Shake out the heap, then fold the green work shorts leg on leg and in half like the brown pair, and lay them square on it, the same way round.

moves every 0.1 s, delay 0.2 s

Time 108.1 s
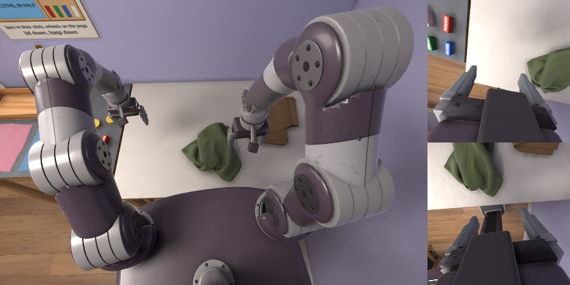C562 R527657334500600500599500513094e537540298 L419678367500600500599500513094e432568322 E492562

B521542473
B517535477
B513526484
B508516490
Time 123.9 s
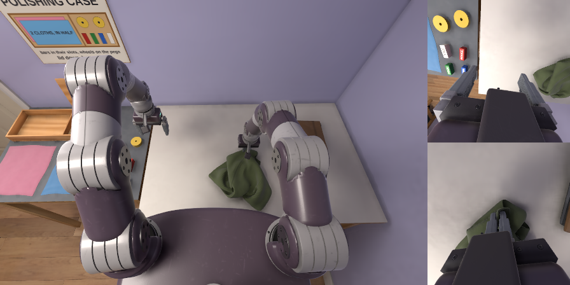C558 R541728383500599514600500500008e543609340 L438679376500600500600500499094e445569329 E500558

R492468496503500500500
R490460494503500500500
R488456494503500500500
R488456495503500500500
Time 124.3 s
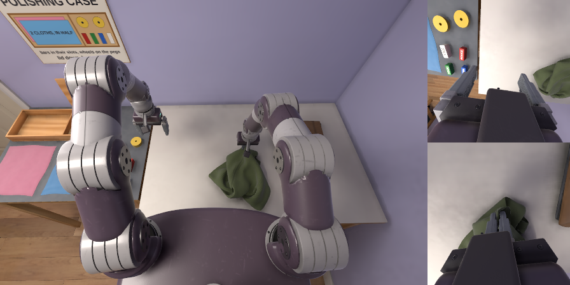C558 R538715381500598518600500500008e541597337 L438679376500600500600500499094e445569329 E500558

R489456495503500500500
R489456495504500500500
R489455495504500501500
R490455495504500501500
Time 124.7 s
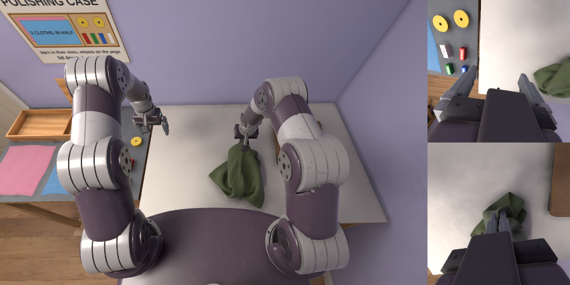C558 R533696380500597524600500500008e538580330 L438679376500600500600500499094e445569329 E500558

R491455496506499500500
R492455497507498500500
R493454497508498501500
R494453497508498501500
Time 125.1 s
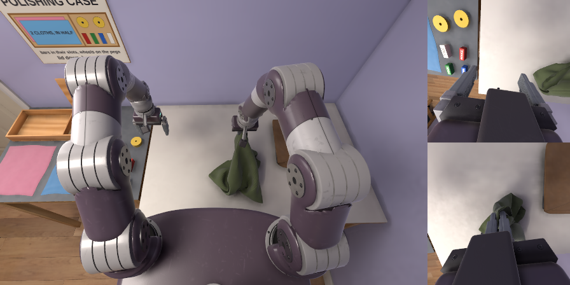C558 R529677379499594533600500502008e537565320 L438679376500600500600500499094e445569330 E500558

R494454497508498501500
R494454497508497501500
R494454497508497501500
R493454497507498501500
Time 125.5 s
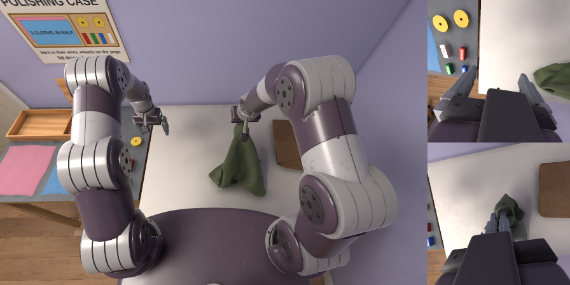C558 R526657378496589545600501505008e538553306 L438679376500600500600500499094e445569330 E500558

R493453497507498501500
R494453497508498500500
R494453497509498500500
R493453497508498501500
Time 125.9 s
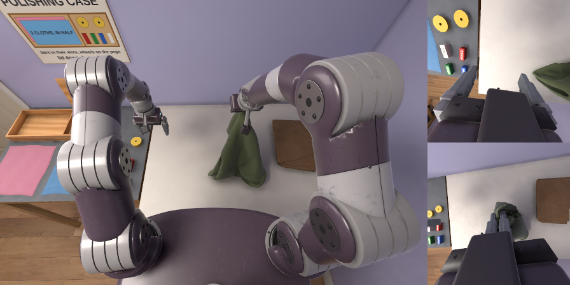C558 R524638377494584555600501509008e540544293 L438679376500600500600500499094e445569330 E500558

R493453497508498501500
R494453498508497501500
R494452497508497501500
R494452497508498501500
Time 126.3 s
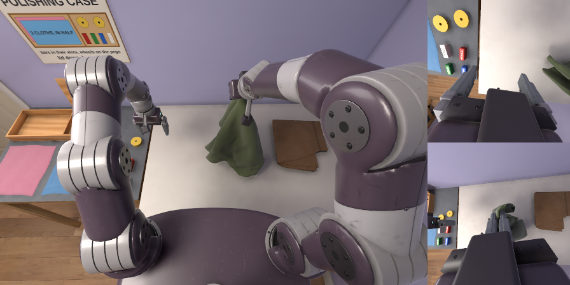C558 R521618377491576564599501512008e543539281 L438679376500600500600500499094e445569330 E500558

R494453497508498501500
R494455497508498501500
R495463497507498500500
R496473497505499500500
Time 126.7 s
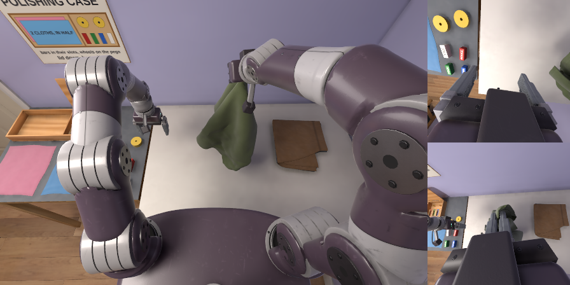C558 R518598376488568573599500516008e545535271 L438679376500600500600500499094e445569330 E500558

R498485498
hold
hold
hold
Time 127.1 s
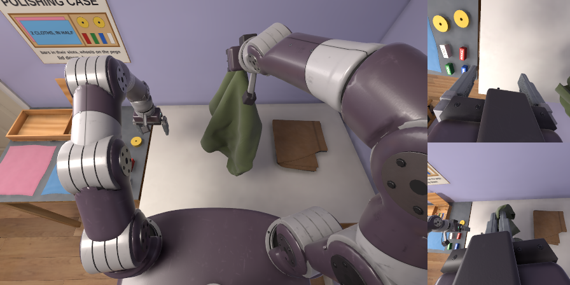C558 R517591375487564575599500517008e546535268 L438679376500600500600500499094e445569330 E500558

hold
hold
R501499498
hold
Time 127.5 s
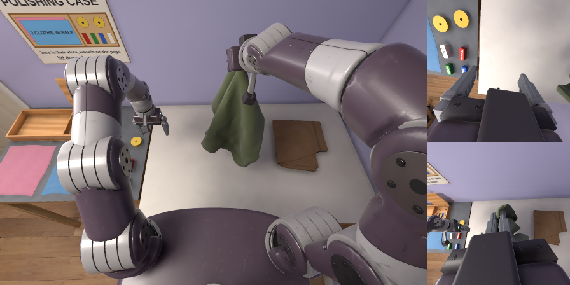C558 R517591375487564575599500517008e546535268 L438679376500600500600500499094e445569330 E500558

hold
hold
hold
hold
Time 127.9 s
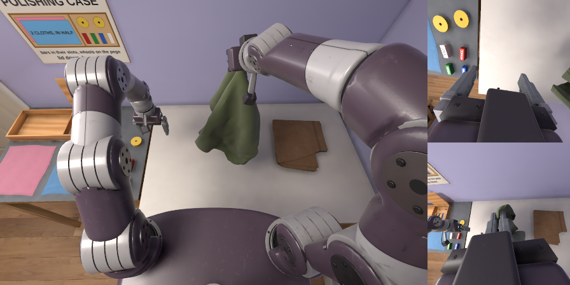C558 R517591375487564575599500517008e546535268 L438679376500600500600500499094e445569330 E500558

hold
hold
hold
hold
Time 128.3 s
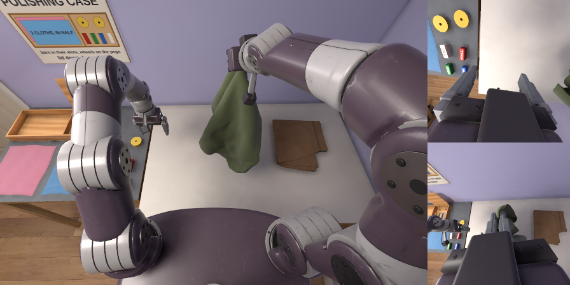C558 R517591375487564575599500517008e546535268 L438679376500600500600500499094e445569330 E500558

hold
hold
hold
hold
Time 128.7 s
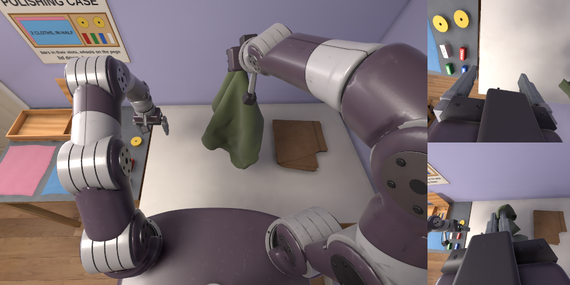C558 R517591375487564575599500517008e546535268 L438679376500600500600500499094e445569330 E500558

hold
hold
hold
hold
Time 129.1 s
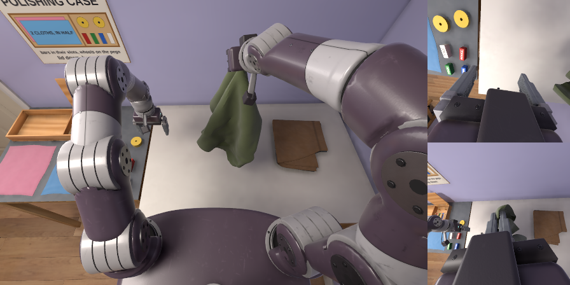C558 R517591375487564575599500517008e546535268 L438679376500600500600500499094e445569330 E500558

hold
hold
hold
hold
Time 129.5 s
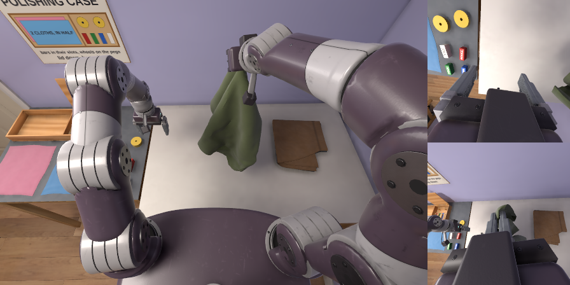C558 R517591375487564575599500517008e546535268 L438679376500600500600500499094e445569330 E500558

hold
hold
hold
hold
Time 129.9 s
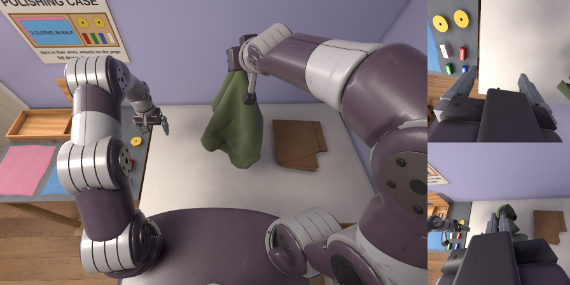C558 R517591375487564575599500517008e546535268 L438679376500600500600500499094e445569330 E500558

hold
hold
hold
hold
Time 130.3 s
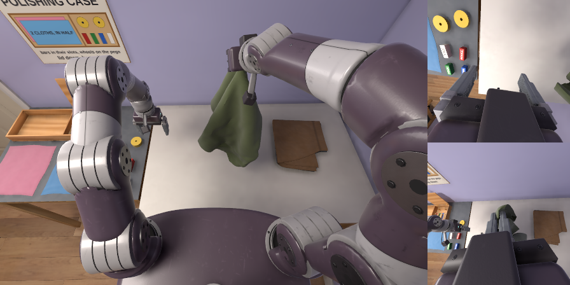C558 R517591375487564575599500517008e546535268 L438679376500600500600500499094e445569330 E500558

hold
hold
hold
hold
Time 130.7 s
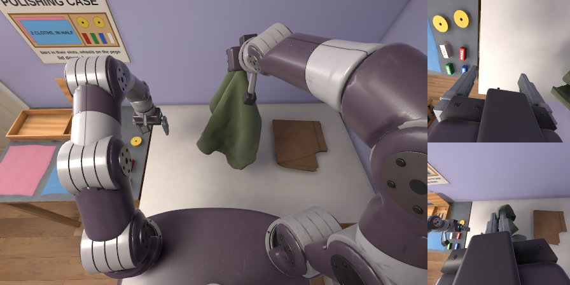C558 R517591375487564575599500517008e546535268 L438679376500600500600500499094e445569330 E500558

hold
hold
hold
hold
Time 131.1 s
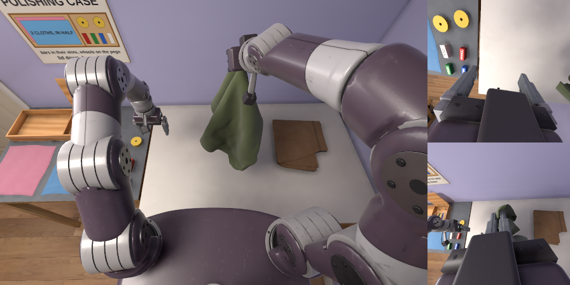C558 R517591375487564575599500517008e546535268 L438679376500600500600500499094e445569330 E500558

hold
hold
hold
hold
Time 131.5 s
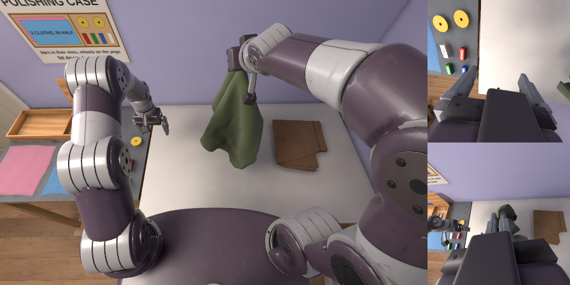C558 R517591375487564575599500517008e546535268 L438679376500600500600500499094e445569330 E500558

hold
hold
hold
hold
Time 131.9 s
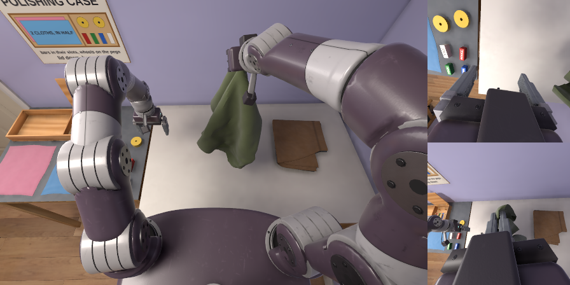C558 R517591375487564575599500517008e546535268 L438679376500600500600500499094e445569330 E500558

hold
hold
hold
hold
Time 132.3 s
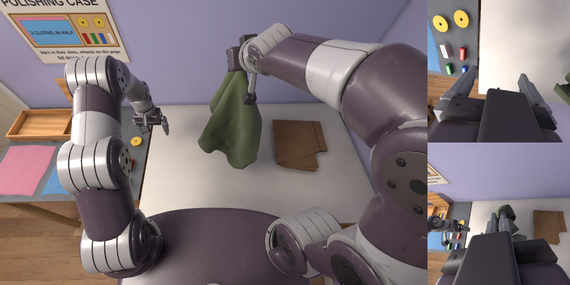C558 R517591375487564575599500517008e546535268 L438679376500600500600500499094e445569330 E500558

hold
hold
hold
hold
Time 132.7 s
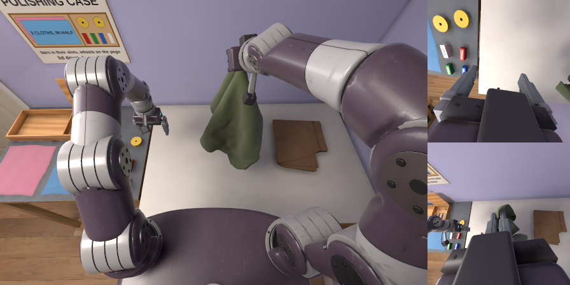C558 R517591375487564575599500517008e546535268 L438679376500600500600500499094e445569330 E500558

hold
hold
hold
hold
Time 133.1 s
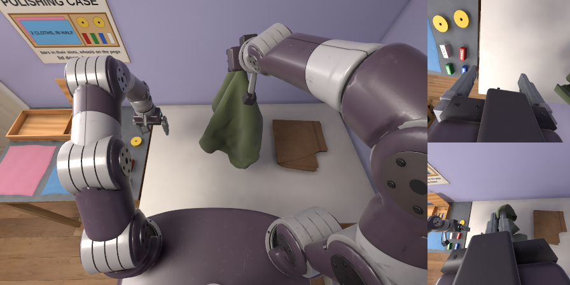C558 R517591375487564575599500517008e546535268 L438679376500600500600500499094e445569330 E500558

hold
hold
hold
hold
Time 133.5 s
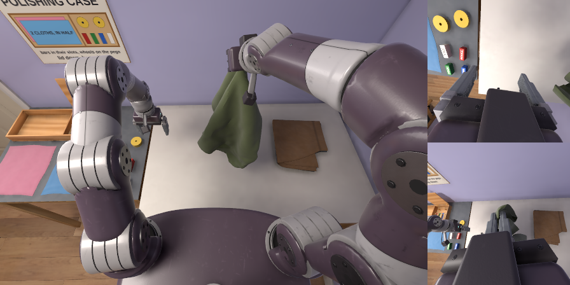C558 R517591375487564575599500517008e546535268 L438679376500600500600500499094e445569330 E500558

hold
hold
hold
hold
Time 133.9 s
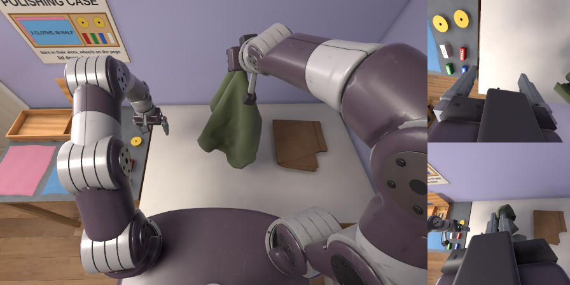C558 R517591375487564575599500517008e546535268 L438679376500600500600500499094e445569330 E500558

hold
hold
hold
hold
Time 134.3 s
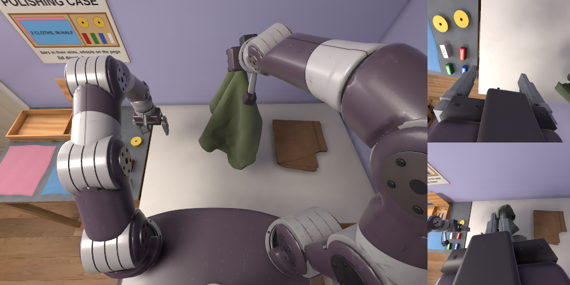C558 R517591375487564575599500517008e546535268 L438679376500600500600500499094e445569330 E500558

hold
hold
hold
hold
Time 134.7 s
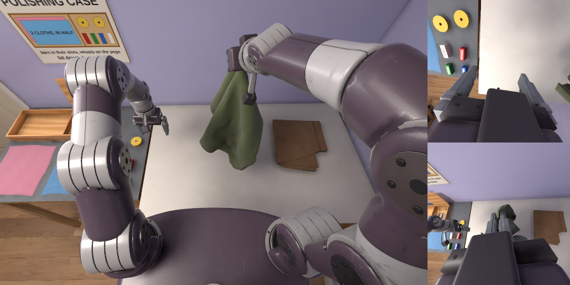C558 R517591375487564575599500517008e546535268 L438679376500600500600500499094e445569330 E500558

hold
hold
hold
hold
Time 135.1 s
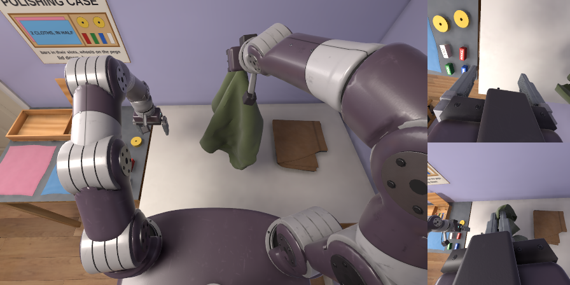C558 R517591375487564575599500517008e546535268 L438679376500600500600500499094e445569330 E500558

hold
hold
hold
hold
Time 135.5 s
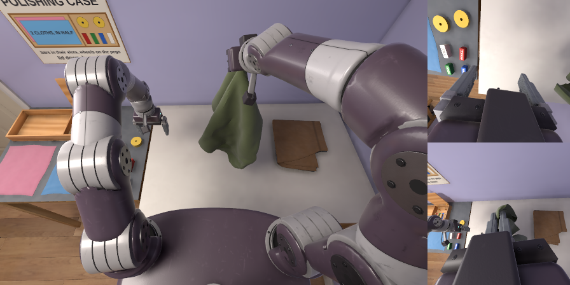C558 R517591375487564575599500517008e546535268 L438679376500600500600500499094e445569330 E500558

hold
hold
hold
hold
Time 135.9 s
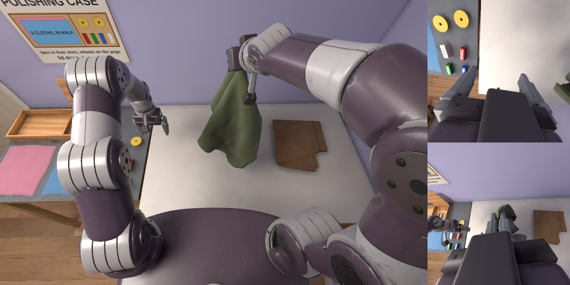C558 R517591375487564575599500517008e546535268 L438679376500600500600500499094e445569330 E500558

hold
hold
hold
hold
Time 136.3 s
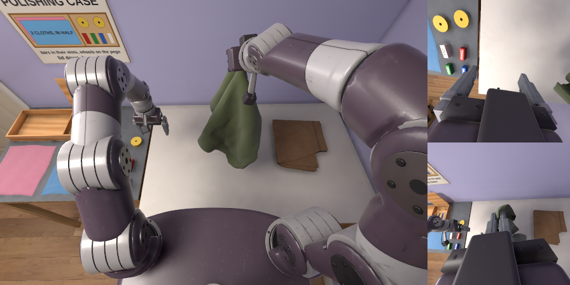C558 R517591375487564575599500517008e546535268 L438679376500600500600500499094e445569330 E500558

hold
R500497498 L500497499
R500491498e500493500 L500492499e500493500
R500484498e500484500 L500485499e500486501
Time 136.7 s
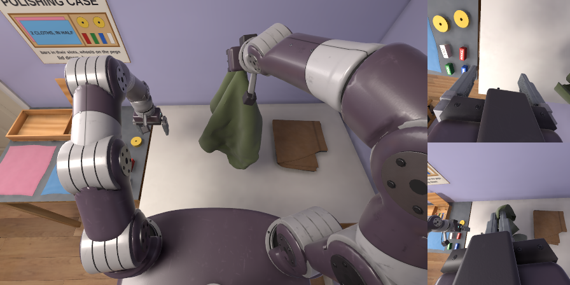C558 R517591375487564575599500517008e546535267 L438678376500600500600500499094e445569330 E500558

R501478498e500479500 L501478499e500480501
R501474498e500478499 L501473498e500477499
R501474498e500478500 L500474498e500477499
R500475498e500478500 L500476499e500478500
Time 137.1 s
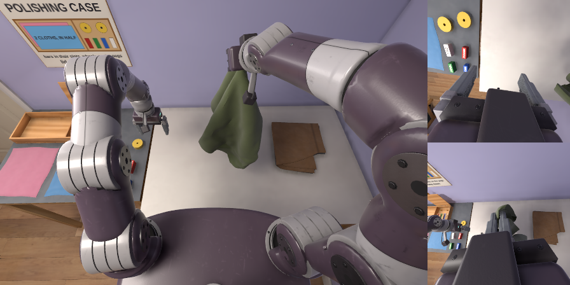C558 R517590375487564575599500517008e547535267 L439677376500600500600500499094e445568329 E500558

R500477499e500479501 L500478499e500480501
R500477499e500479500 L501478499e500480500
R500478498e500479500 L501478499e500480500
R500478498e500479500 L500478499e500479501
